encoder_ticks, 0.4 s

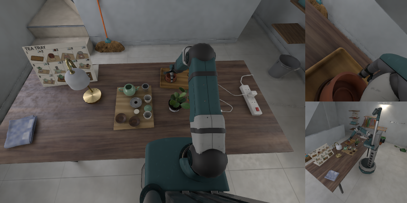R joints -1 62 84 -3 0, 718 24 41, 0 0 -100, 100 2 0, 69, tips 15 -10 124, 15 103 125, 6 44 74. Torso joints 663. Base. Head 0 60. Camera 7 173 848, 50 0 -87, 0 -100 0
2039,2751,3009,2009,2046,69,15,-10,124,15,103,125,6,44,74,663,0,0,2048,2049,2730

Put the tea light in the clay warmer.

2030,2711,3044,2015,2043,48,15,4,125,15,90,126,6,44,74,663,0,0,2048,2050,2730
